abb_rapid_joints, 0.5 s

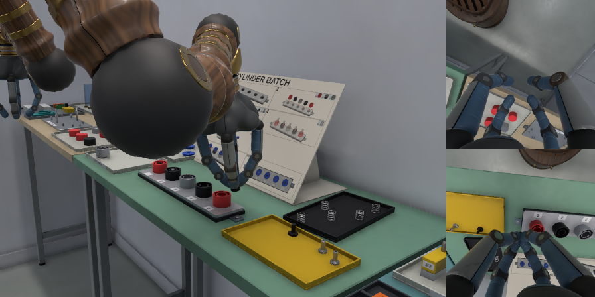R joints 75 37 -111 120 29 -97 -2, 518 -187 89, 15 0 -99, 63 77 9, 0, tips 0 -10 178, 9 1 178, -1 10 179, -11 0 178. L joints -5 29 88 114 -31 -112 -111, 285 659 124, 0 0 -100, -96 26 0, 47, tips 0 33 179, 33 0 179, 0 -34 179, -34 0 179. Torso joints 551. Base. Camera 11 -828 371, 58 77 -26, 80 -60 1
T_ROB_R: MoveAbsJ [74.7,37.5,-110.5,120.0,29.1,-96.6,-2.1], vmax, fine, tool0;
T_ROB_R: g_MoveTo 0.4;
T_ROB_R: Set_thumb [0.0,-9.9,177.8];
T_ROB_R: Set_index [9.5,0.7,178.5];
T_ROB_R: Set_middle [-0.6,10.1,178.5];
T_ROB_R: Set_ring [-10.5,-0.4,178.1];
T_ROB_L: MoveAbsJ [-5.2,28.7,88.2,114.1,-31.1,-112.0,-110.8], vmax, fine, tool0;
T_ROB_L: g_MoveTo 47.3;
T_ROB_L: Set_thumb [0.0,33.3,178.5];
T_ROB_L: Set_index [33.2,-0.1,178.7];
T_ROB_L: Set_middle [0.2,-33.6,179.0];
T_ROB_L: Set_ring [-33.6,0.5,178.9];
Set_torso [550.8];
Set_base [0.0,0.0,0.0];

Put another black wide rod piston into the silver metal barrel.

T_ROB_R: MoveAbsJ [59.7,28.4,-107.0,117.9,16.5,-99.2,8.8], vmax, fine, tool0;
T_ROB_R: g_MoveTo 0.0;
T_ROB_R: Set_thumb [0.0,19.5,155.3];
T_ROB_R: Set_index [-33.2,0.3,140.7];
T_ROB_R: Set_middle [0.0,-32.9,140.7];
T_ROB_R: Set_ring [31.3,0.4,142.2];
T_ROB_L: MoveAbsJ [-5.1,28.7,88.2,114.0,-31.1,-112.0,-110.8], vmax, fine, tool0;
T_ROB_L: g_MoveTo 47.4;
T_ROB_L: Set_thumb [0.0,32.8,178.5];
T_ROB_L: Set_index [32.9,-0.1,178.6];
T_ROB_L: Set_middle [0.2,-33.1,178.9];
T_ROB_L: Set_ring [-33.7,0.4,178.9];
